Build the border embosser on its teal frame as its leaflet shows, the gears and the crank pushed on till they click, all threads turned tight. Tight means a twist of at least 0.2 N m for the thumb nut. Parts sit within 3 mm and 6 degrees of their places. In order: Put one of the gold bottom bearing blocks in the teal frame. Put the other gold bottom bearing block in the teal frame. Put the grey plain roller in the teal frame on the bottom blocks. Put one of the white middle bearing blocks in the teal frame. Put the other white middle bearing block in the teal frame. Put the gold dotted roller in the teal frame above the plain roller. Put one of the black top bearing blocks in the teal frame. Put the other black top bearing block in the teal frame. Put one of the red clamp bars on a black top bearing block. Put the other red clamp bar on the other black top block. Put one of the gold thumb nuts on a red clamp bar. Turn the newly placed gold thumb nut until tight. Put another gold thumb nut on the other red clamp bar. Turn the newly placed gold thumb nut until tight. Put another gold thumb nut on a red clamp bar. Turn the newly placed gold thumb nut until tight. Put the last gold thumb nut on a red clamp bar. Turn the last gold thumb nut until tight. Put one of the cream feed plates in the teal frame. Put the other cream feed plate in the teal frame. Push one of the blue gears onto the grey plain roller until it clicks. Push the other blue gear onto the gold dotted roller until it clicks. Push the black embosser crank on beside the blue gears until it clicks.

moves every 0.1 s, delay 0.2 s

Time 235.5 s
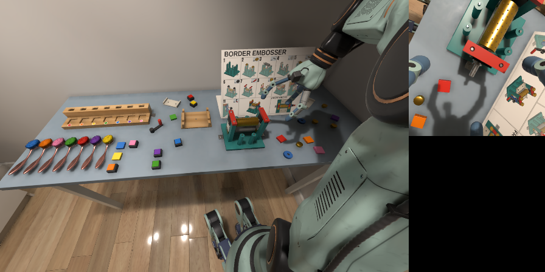C552 R572581350466594497512508599116t500430647i556532647m445531647e552509276

R512503501485535505500i497498500m504498500
R511504501484534506500i497498500m504498500
R511505501483534506500i497498500m504498500
R512507500482533506500i496498500m504498500
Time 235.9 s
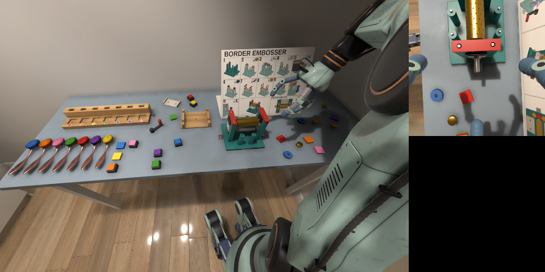C552 R577582351456590497558531575110t500429647i553530647m450529647e557511281

R512510500482532505500m504498500
R511514501482530505500i496498500m504497500
R510519501482528505500i496498500m504497500
R507523501488519503500m504497500
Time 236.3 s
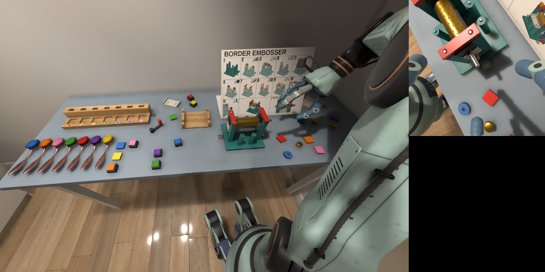C552 R582586351447584496580552529104t500429647i549528647m454527647e563514286

R503524500494509501500i496498500m504498500
R501521500498503500500i496498500m504498500
R500516500i496498500m504498500
R500509500500500500500i496498500m504497500
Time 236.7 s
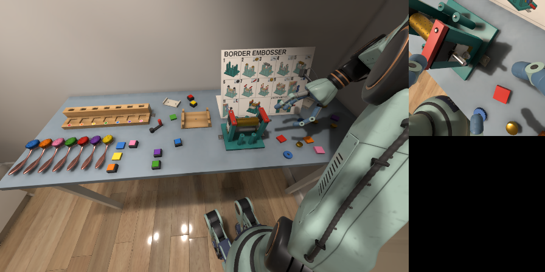C552 R584595351443582496582557507099t500429647i545526647m458524647e566516290

Ri496498500m504497500
Ri496497500m504497500
Ri496497500m505498500
Ri496497500m505498500
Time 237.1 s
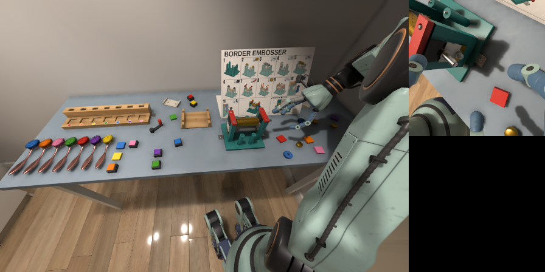C552 R584598351443582496582557507091t500429647i540523647m463521647e567517290

Ri495498500m505498500
Ri495498500m505497500
Ri495497500m505497500
Ri495497500m505497500
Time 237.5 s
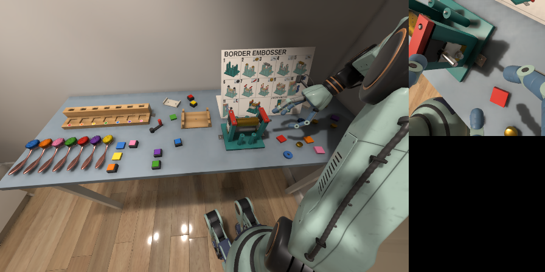C552 R584598351443582496582557507084t500429647i536521647m468519647e567517290

Ri495497500m505497500
Ri495497500m505497500
Ri495497500m505497500
Ri495497500m505497500
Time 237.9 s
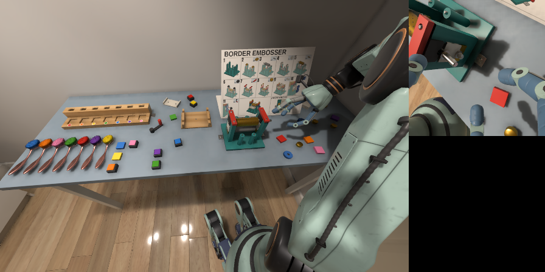C552 R584598351443582496582557507074t500429647i530517647m474515647e567517290

Ri495497500m505497500
Ri495497500m505497500
Ri495497500m505497500
Ri495497500m505497500
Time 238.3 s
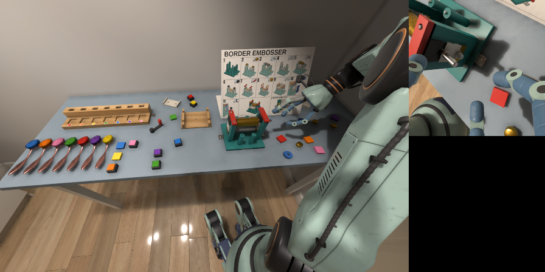C552 R584598351443582496582557507067t500429647i525514647m479512647e567517290

Ri495497500m505497500
Ri495497500m505497500
Ri495497500m505497500
Ri495497500m505497500
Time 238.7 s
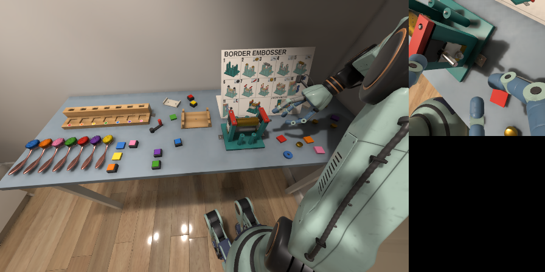C552 R584598351443582496582557507058t500429647i519511647m485509647e567517290

Ri495497500m505497500
Ri494497499m505497499
Ri494497499m506497499
Ri495497500m505497500
